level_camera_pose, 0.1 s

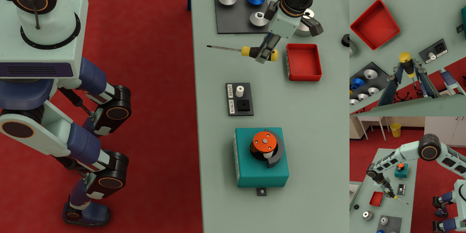R 252 1036 880, -21 98 7, -32 0 -95, 32. Base. Camera 1891, 0 84 54, 100 -1 0
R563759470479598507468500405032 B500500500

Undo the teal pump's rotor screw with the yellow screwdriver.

R558754458484598510444500417000
